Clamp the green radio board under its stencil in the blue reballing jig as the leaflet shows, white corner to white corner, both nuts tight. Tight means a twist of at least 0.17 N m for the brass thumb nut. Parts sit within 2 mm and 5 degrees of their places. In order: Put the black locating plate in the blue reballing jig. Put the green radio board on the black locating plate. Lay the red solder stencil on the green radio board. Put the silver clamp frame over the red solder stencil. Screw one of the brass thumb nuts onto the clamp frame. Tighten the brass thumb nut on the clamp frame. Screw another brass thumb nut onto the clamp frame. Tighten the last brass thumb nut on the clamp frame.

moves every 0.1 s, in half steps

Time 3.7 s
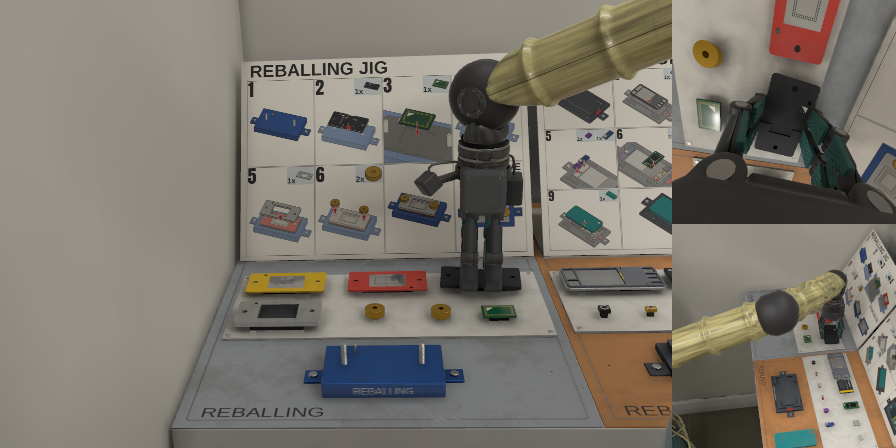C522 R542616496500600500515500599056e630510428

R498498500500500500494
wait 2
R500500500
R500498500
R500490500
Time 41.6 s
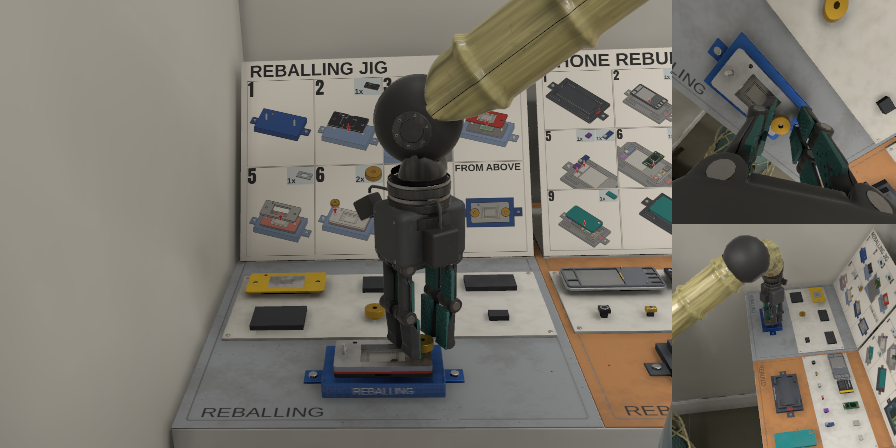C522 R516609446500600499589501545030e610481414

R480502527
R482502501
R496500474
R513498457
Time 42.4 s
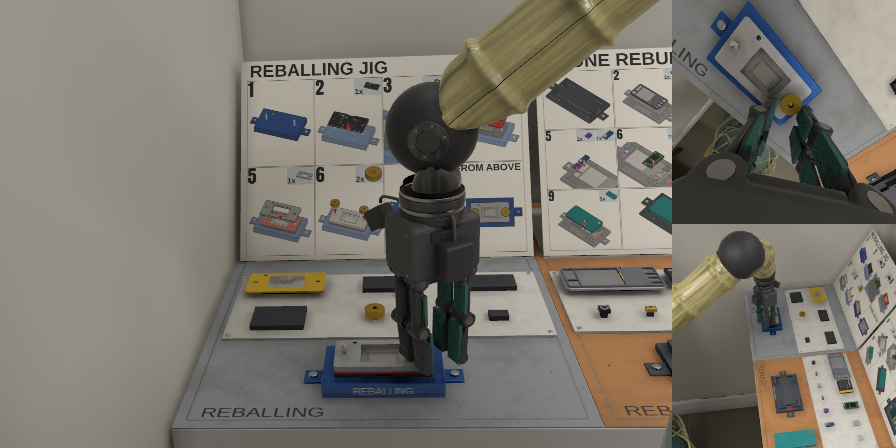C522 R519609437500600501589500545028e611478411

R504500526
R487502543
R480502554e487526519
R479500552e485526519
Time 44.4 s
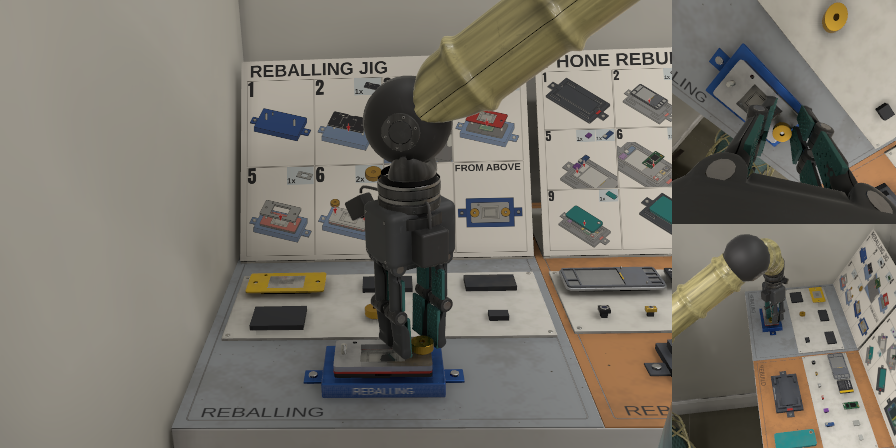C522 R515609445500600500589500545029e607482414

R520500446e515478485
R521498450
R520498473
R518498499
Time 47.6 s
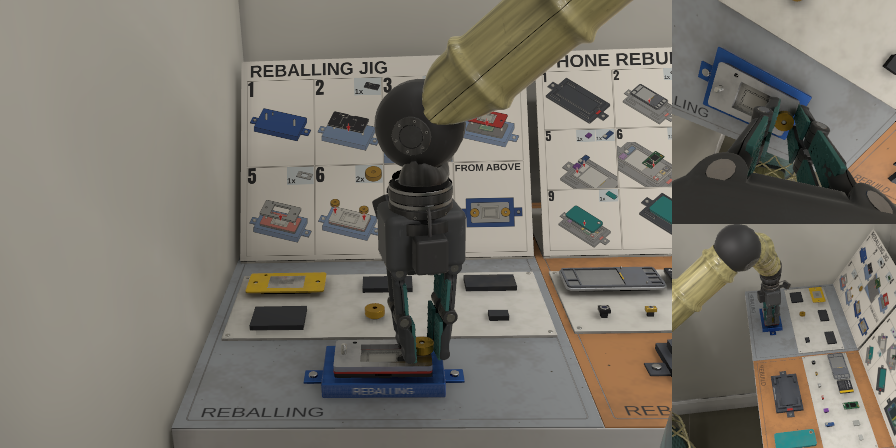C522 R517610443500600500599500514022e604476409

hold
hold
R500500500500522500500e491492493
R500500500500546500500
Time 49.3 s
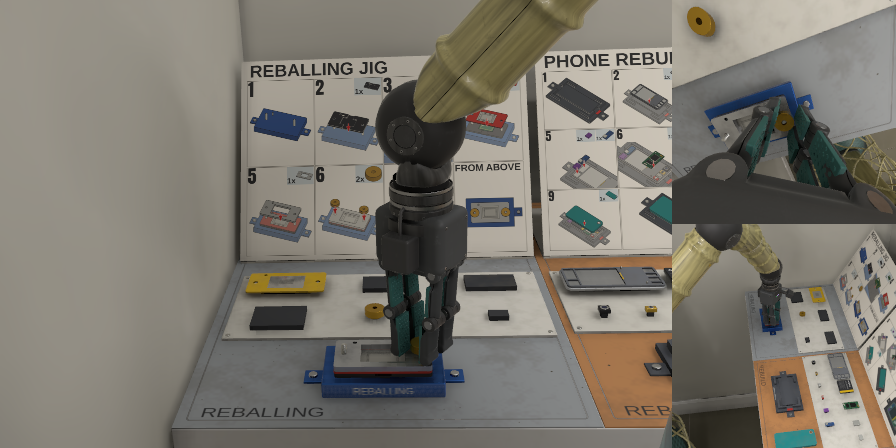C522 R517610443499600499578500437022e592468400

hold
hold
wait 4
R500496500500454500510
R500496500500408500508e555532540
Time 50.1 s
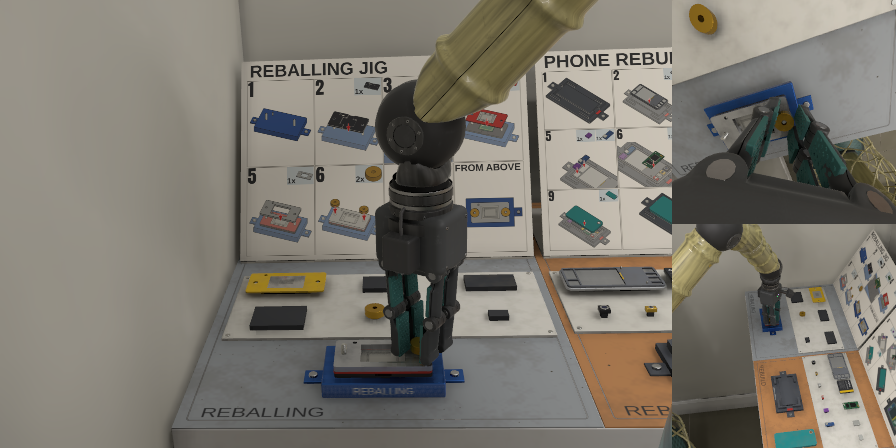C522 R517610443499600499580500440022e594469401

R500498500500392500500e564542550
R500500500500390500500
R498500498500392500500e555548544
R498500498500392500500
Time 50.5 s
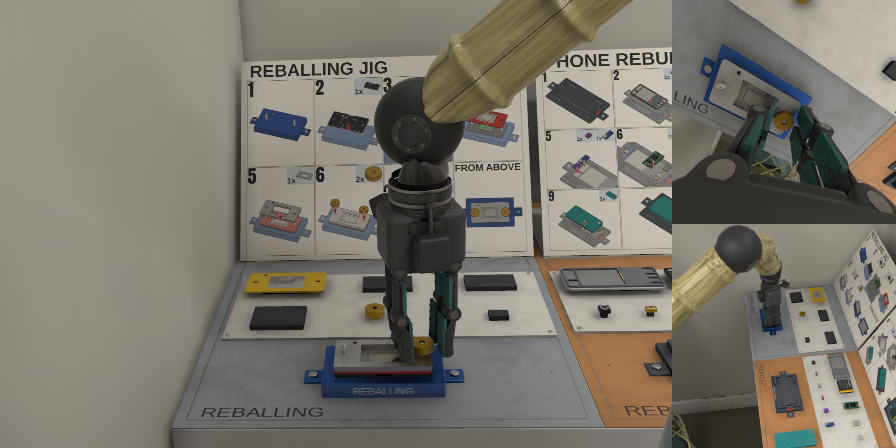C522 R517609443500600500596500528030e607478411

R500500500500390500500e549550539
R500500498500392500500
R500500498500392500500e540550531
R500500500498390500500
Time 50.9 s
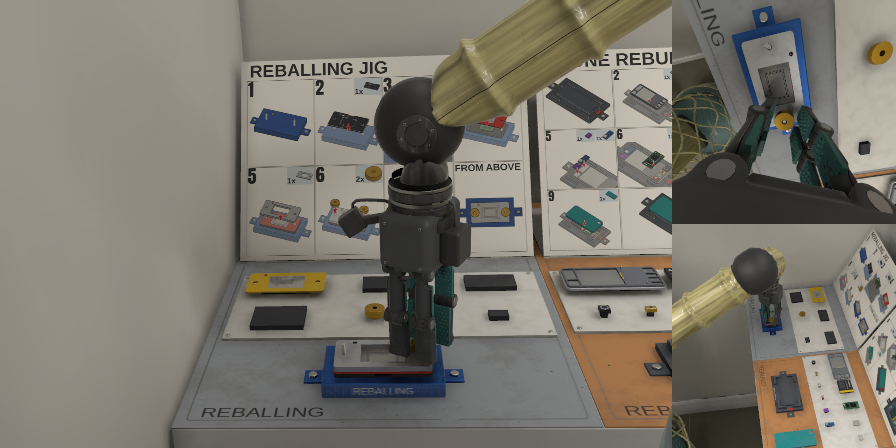C522 R517609442500600500543500590030e617489419

R500502500498392500500e532550528
R498502500500400500500
R498500500500438500500
R500498498500482500484
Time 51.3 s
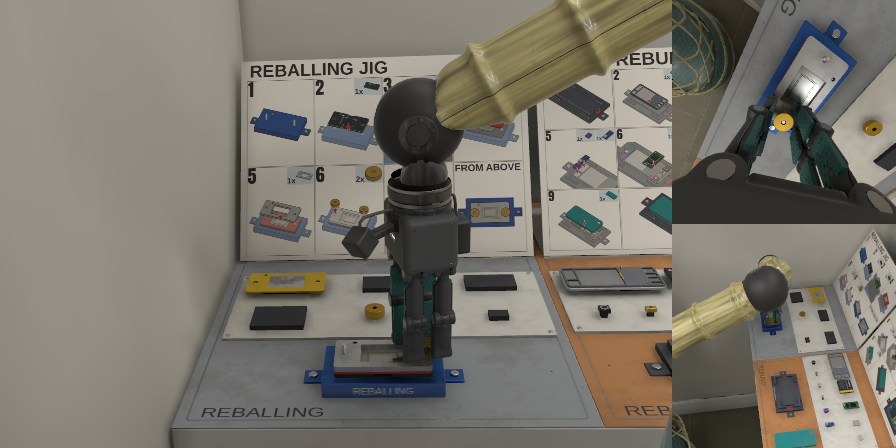C522 R517609443500600500476500597029e622497423

R500500498500520500500e500496498
R500500500500546500500
R500500498500554500500
R498500498502556500500e485480489
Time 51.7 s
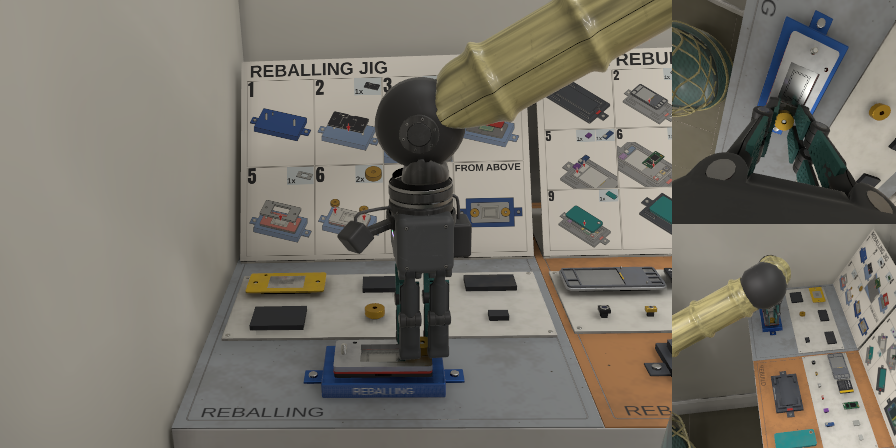C522 R517609443500600499502501600022e620494422

R498500498500556500500
R500500500500552500500
R498500500500496500500e502502502
hold
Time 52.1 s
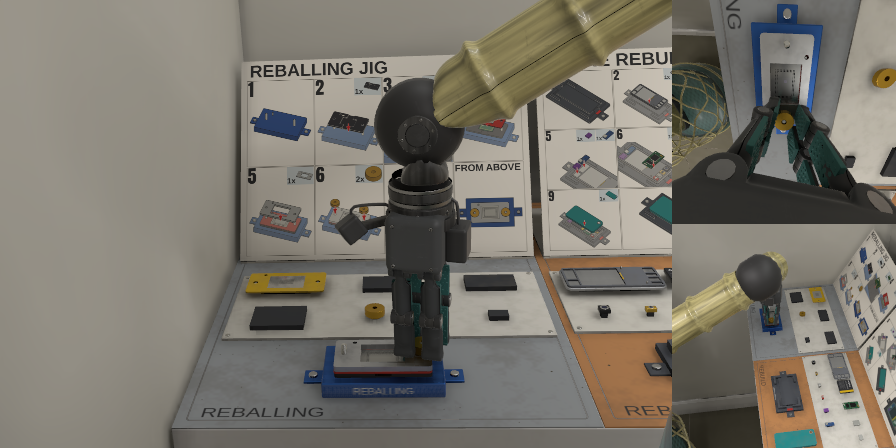C522 R517609443500600500526500597022e619491420

hold
hold
hold
R500500500500522500500
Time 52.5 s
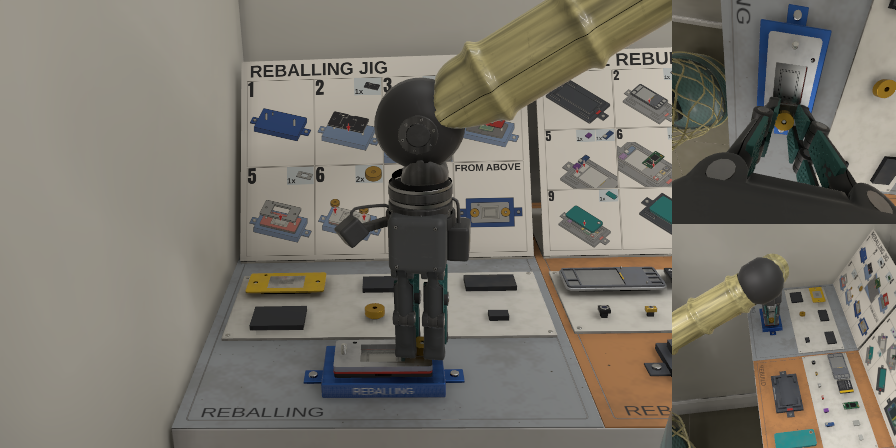C522 R517609443500600500522500598022e619492421

R500500500500544500500
R500500500502554500500e483478485
R500500500502552500500
R500500500500532500500
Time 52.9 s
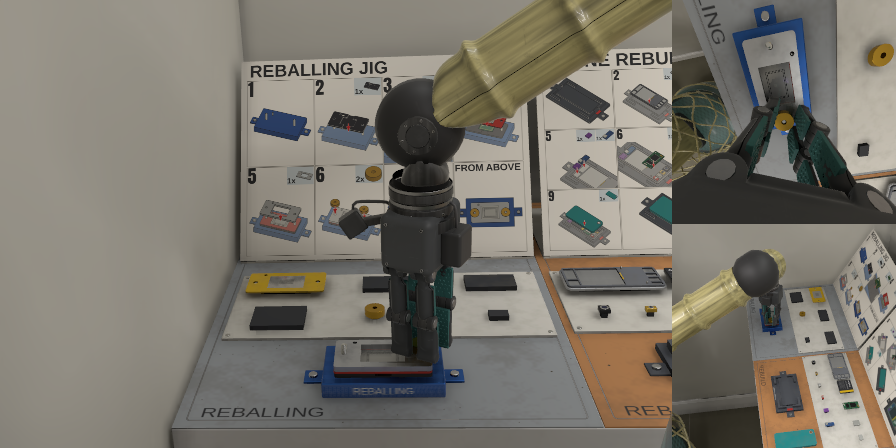C522 R517609443500600500551500586022e616488418

hold
hold
R500498500500502500500
hold
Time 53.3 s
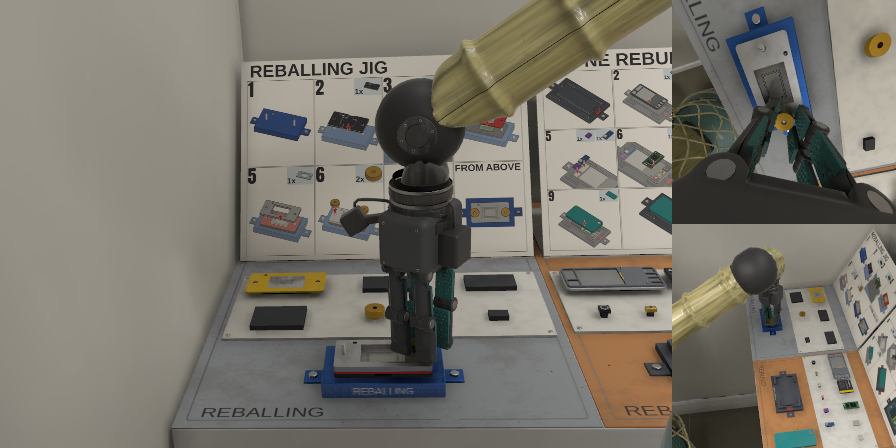C522 R517609443500600500558500581022e615487417

R500498500500514500500
R500498500500534500500
R500500500500550500500e481480487
R500500500500556498500
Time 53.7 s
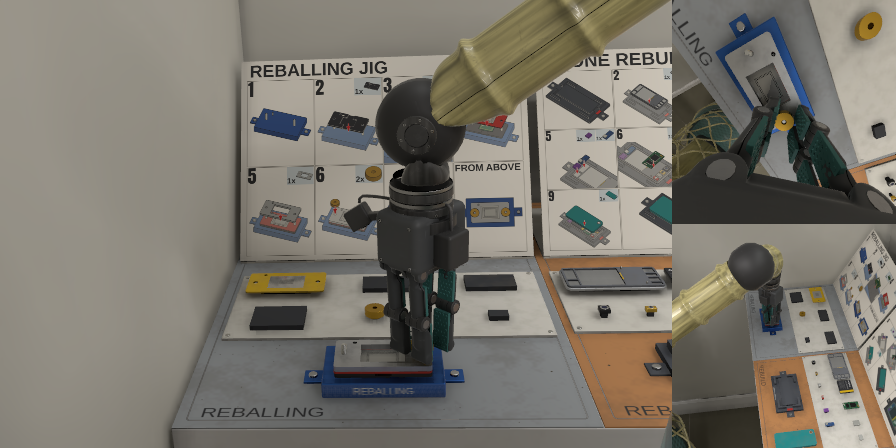C522 R517609443499600500575501566022e613484416

R500498500500544500500
Re494492494
hold
hold
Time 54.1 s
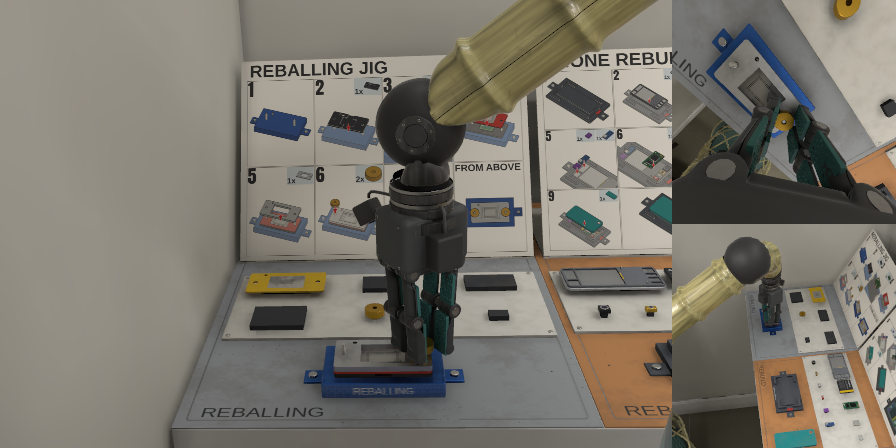C522 R517609443499600500586501550022e611482414

hold
R500498500500524500500
R500498500500548500500e477480484
R500500500502554498500
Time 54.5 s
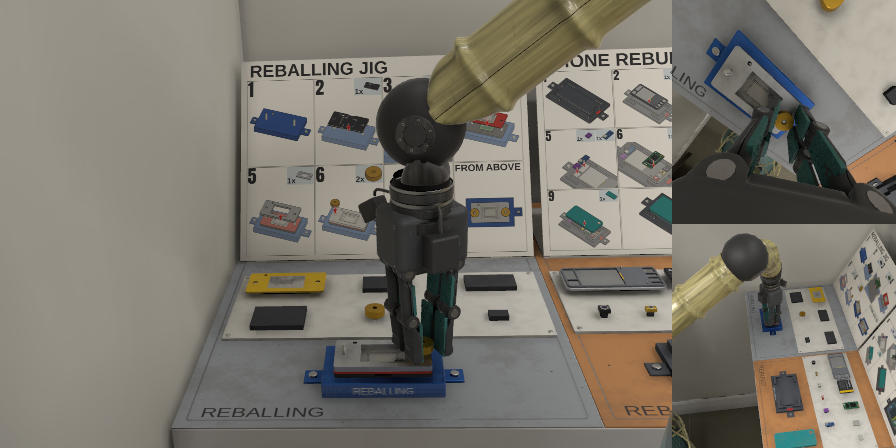C522 R517609443499600499594501534022e609480412

R500500500502552498500e473478480
R500500500500540500500
R500500500500498500500
hold
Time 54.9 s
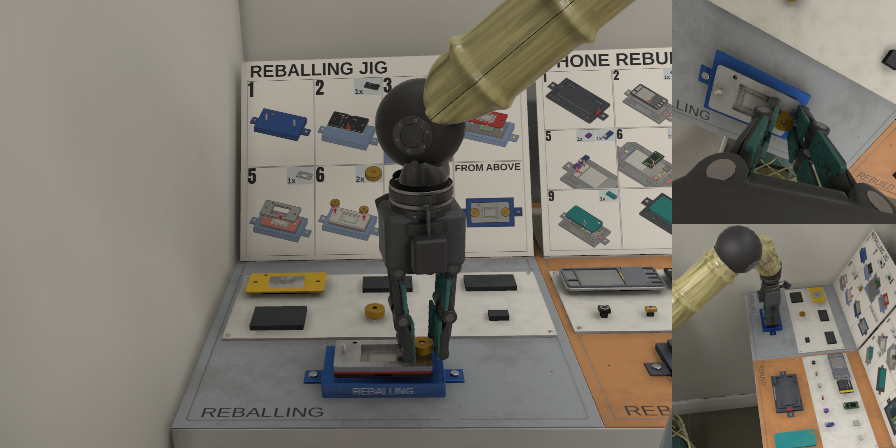C522 R517609443500600500599500513022e606477410

hold
hold
hold
R500500500500522500500
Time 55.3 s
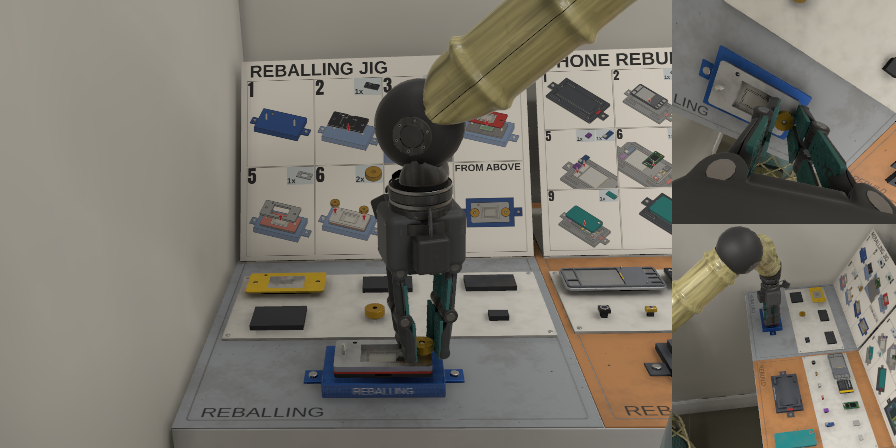C522 R517609443500600500599500514022e606477410

R500500500500546500500
R500500500500554500500e470478478
R500500500502552498500e473480480
R500500500502534500500
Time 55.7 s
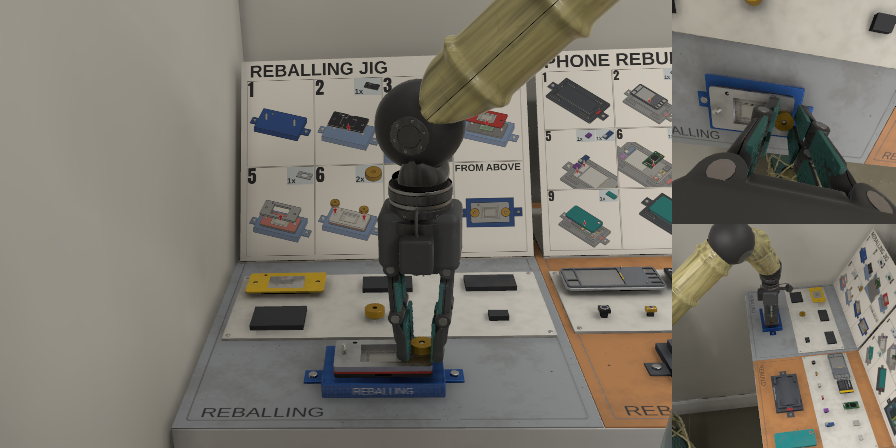C522 R517609443500600500597500477022e600473406

R500500500500512500500
hold
hold
R500500500500522500500
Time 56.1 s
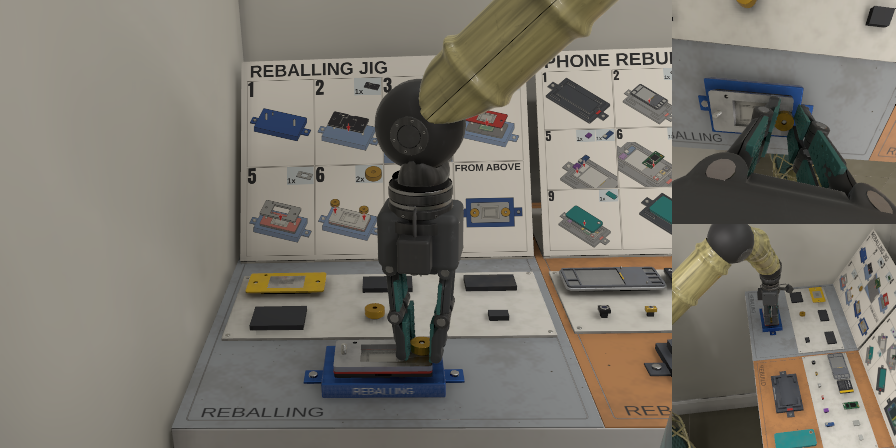C522 R517609443500600500596500473022e600473406

R500500500500546500500
R500500500502556500500
R500500500502552498500e466480474
R500498500500532498500
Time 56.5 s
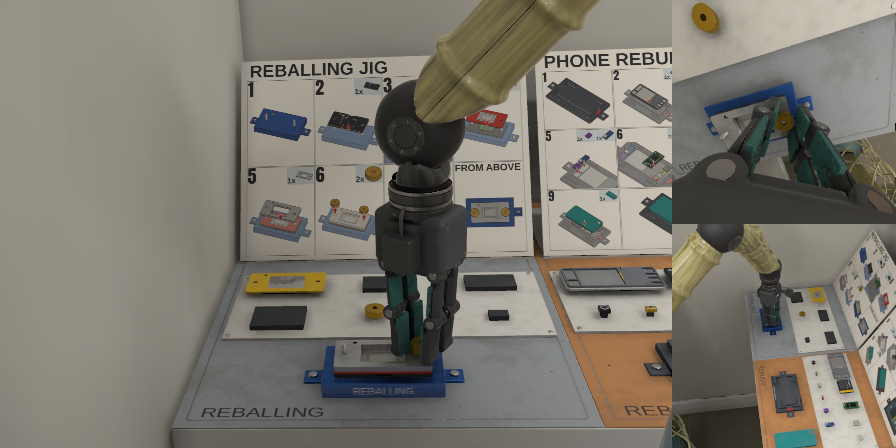C522 R517609443500600500581500442022e593468401

R500498500500512500500
hold
hold
R500498500500454500510
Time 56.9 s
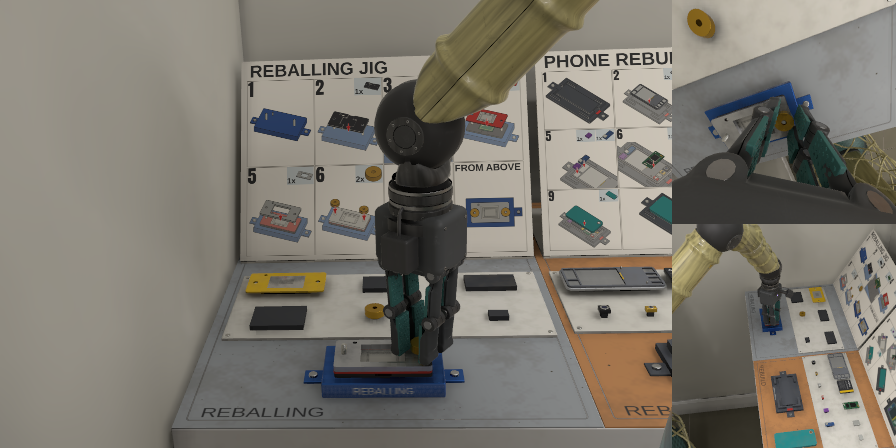C522 R517609443500600500581500441022e593468400

R500498500500406500508e555532542
R500500500498390500500
R500502500498390500500e561548548
R498500500500390500500
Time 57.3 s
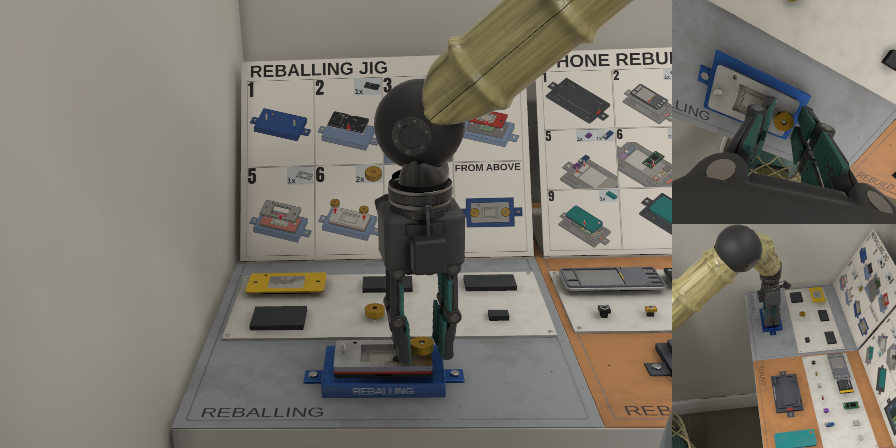C522 R517609443500600500598500520031e605476410

R500498500500392500500e553550538
R500500498500392500500
R500502500500392500500e543550535
R498500498500392500500
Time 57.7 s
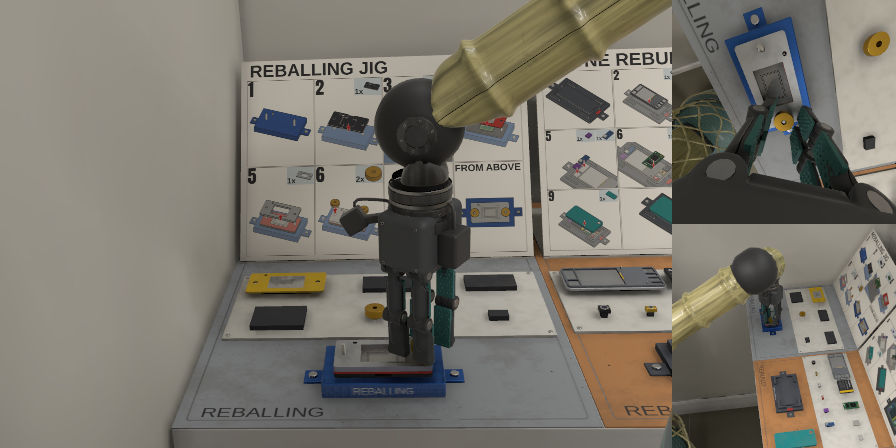C522 R517609443500600500551500586030e615487418

R500500500498392500500e534550530
R500500500500394498500e530548526
R500500500500396500500
R498500498500396500500e523542520
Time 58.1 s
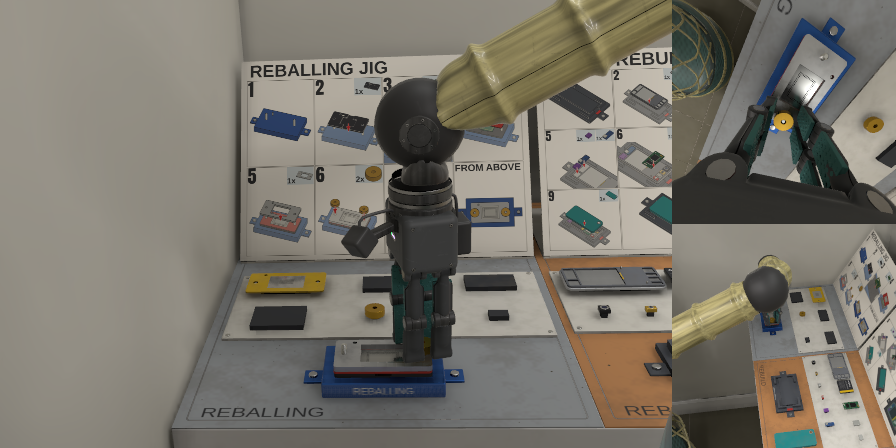C522 R517609443500600500482500598030e622497423

R498500498500396500500
R500502500500396500500e519540517
R500500500500396500500
R500500500500396500500e517538515
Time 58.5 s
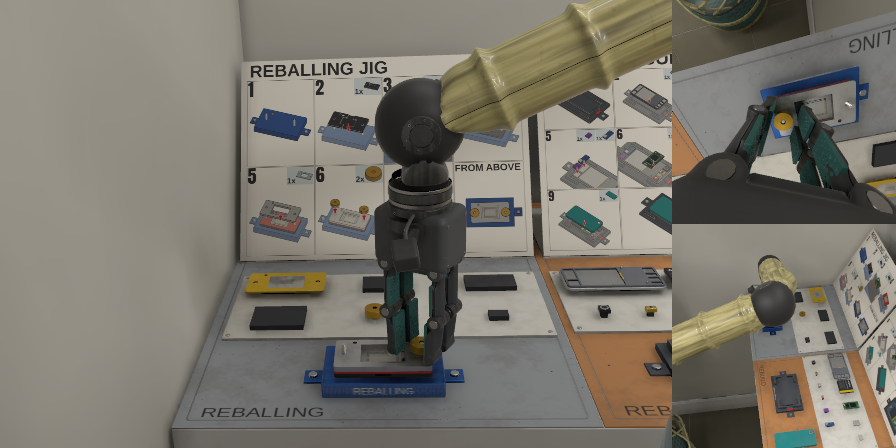C522 R517609443500600500412499547030e627505427

R500500500500396498500
R498500498500396500500e511534511
R498500498500398500500
R500500500498398500500e513532511
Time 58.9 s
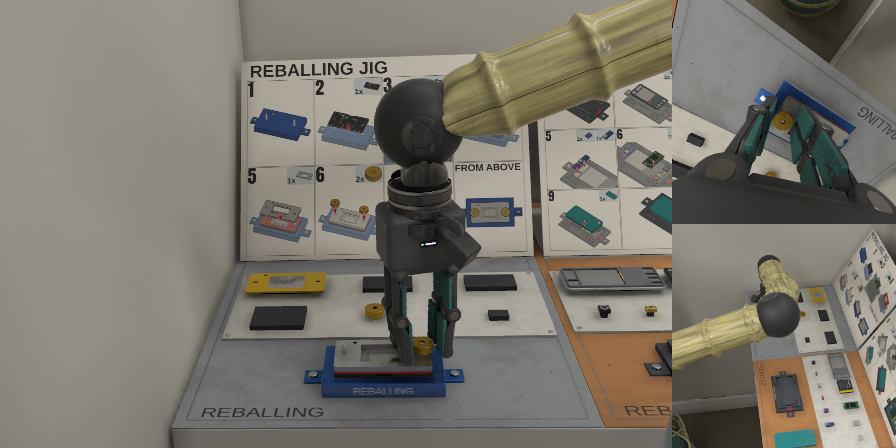C522 R517609443500600500405500470030e630512429

R500498500500396500500e511534511
R500500500500416500500
R500500498500458500500
R498500500500500500484
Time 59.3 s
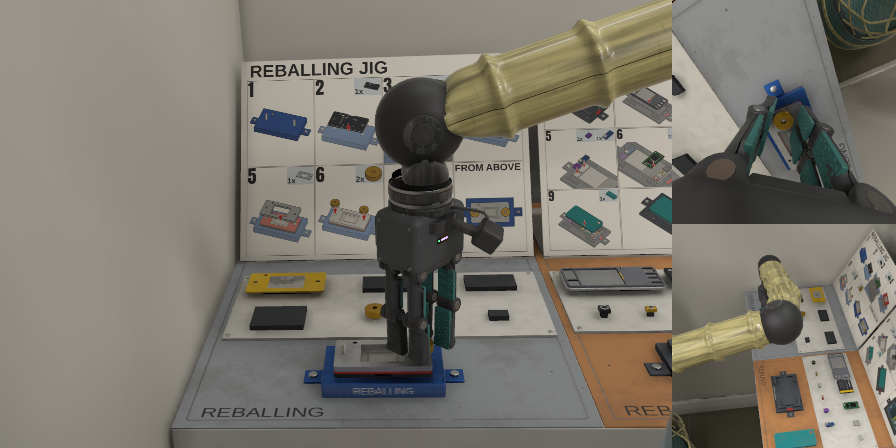C522 R517609443500600500429500429029e631517431

R500500500500532500500e496494498
R500500500500550500500
R498500500500556500500e494488496
R498500500500556500500
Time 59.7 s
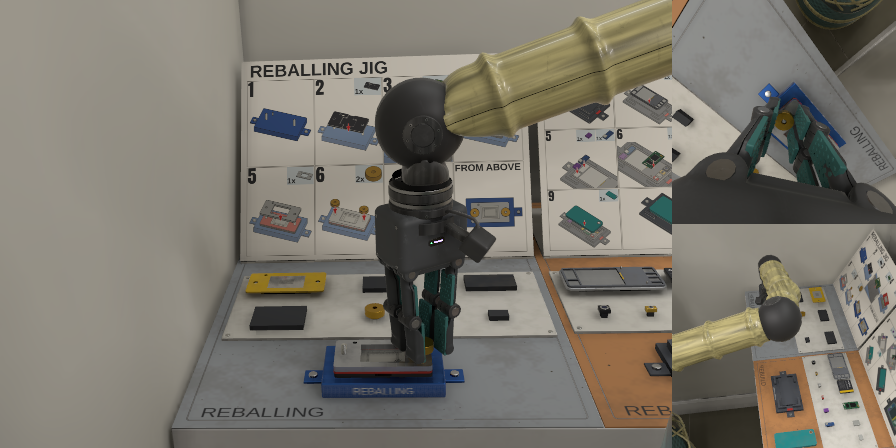C522 R517609443500600500409500459022e631515430

R498500500500556500500e494486496
R498500500502556500500
R498500500502556500500e494484494
R498498500500550500500
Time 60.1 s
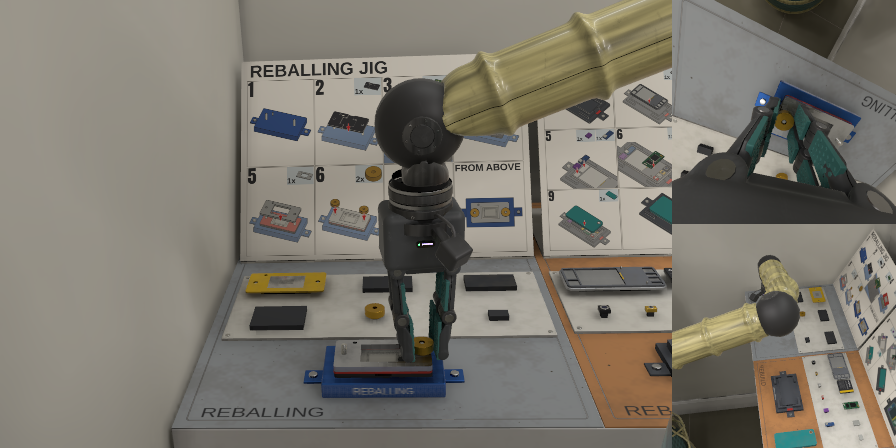C522 R517610443500600500400500498022e629512429

R498498500500536500500
R498498500500524500500
R498498500500520500500
R498498500500520502500
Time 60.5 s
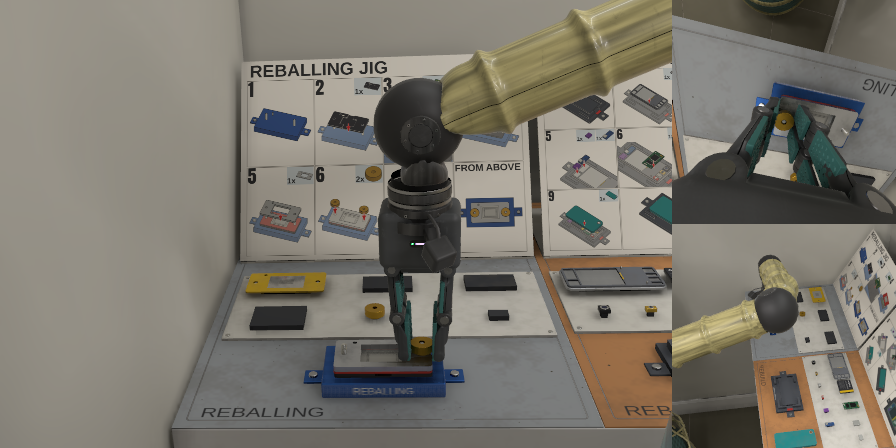C522 R517609443500600500401500516022e628510428

R498498500500520502500e500498500
R498498500500522500500
R498500500500522500500
R500500500500498500500
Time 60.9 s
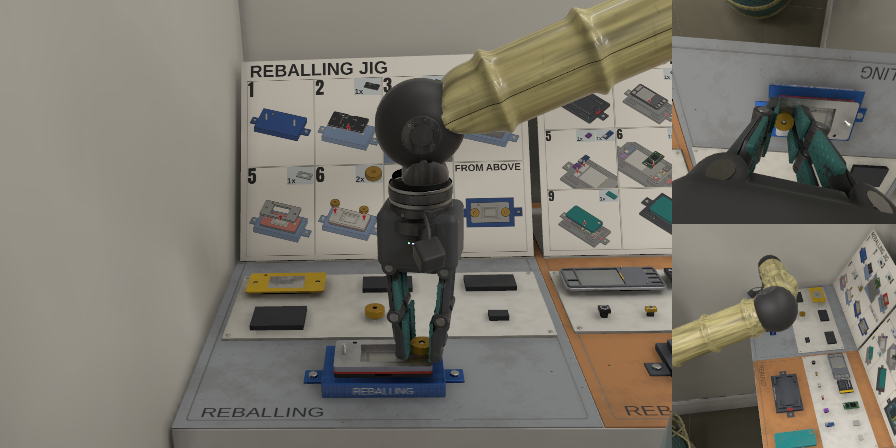C522 R517609443500600500404500528022e628508428

hold
hold
hold
hold
R500500500500522500500
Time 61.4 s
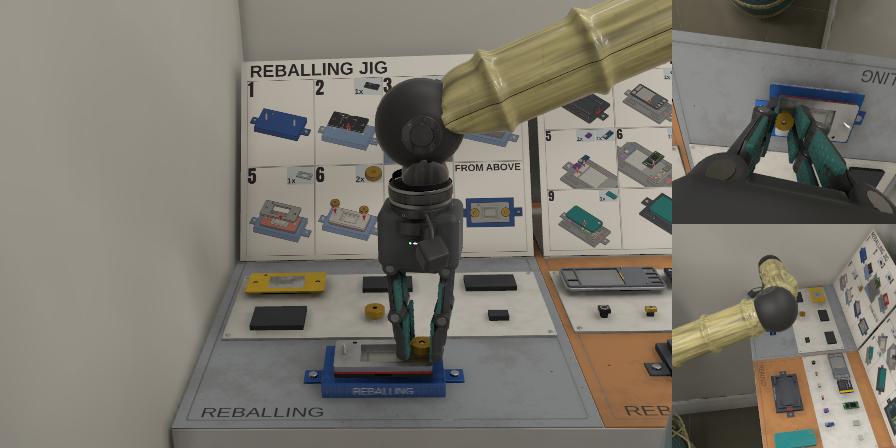C522 R517609443500600499403500524022e628509428

R500500500500546500500e494488496
R500500500500556500500
R500500500500552500500e491482493
R500500500502532498500
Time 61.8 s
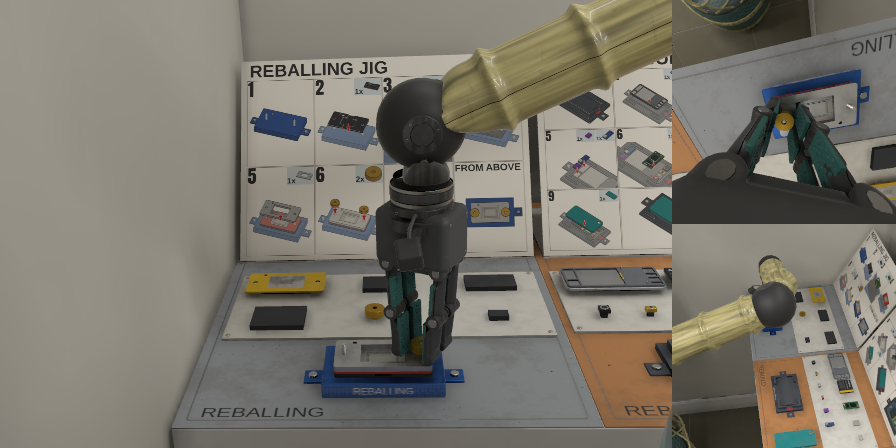C522 R517610443499600499417500556022e627505427

hold
R500500500500502500500
hold
R500500500500506500500
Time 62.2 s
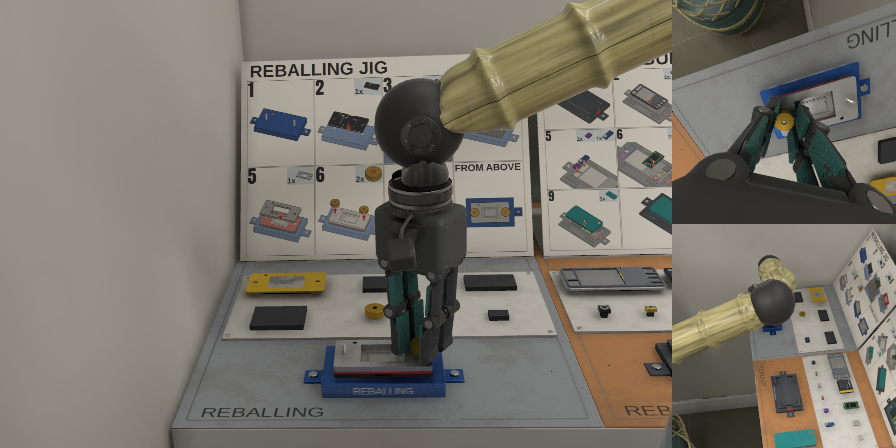C522 R517610443500600500420500560022e626504427

R500500500500524500500e500496498
R500500500500546500490
R500500500500556500500e491482493
R500498500502552500500
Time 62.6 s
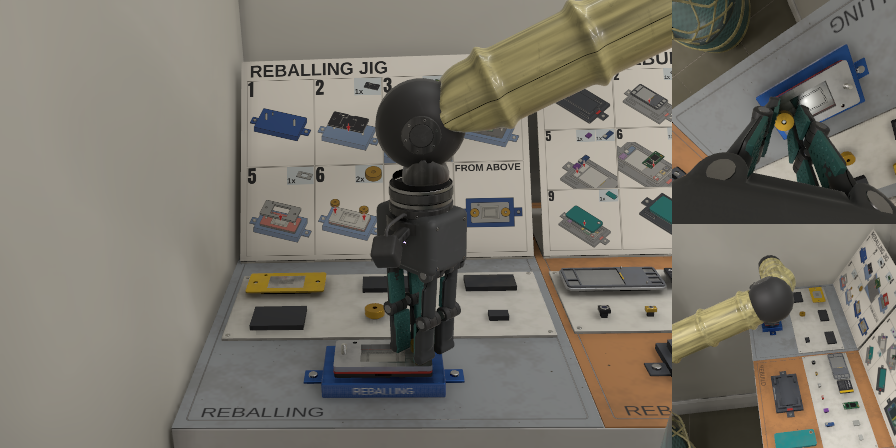C522 R517610443500600499440500580022e625502426

R500498500500532500500
hold
R500498500500504500500
hold
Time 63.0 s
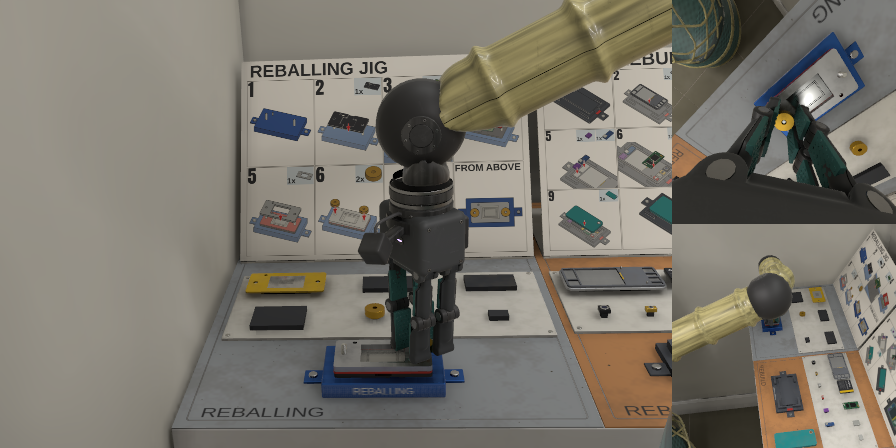C522 R517610443499600499452500587022e625501425

hold
hold
R500498500500502498514
hold
R500498500500500500500
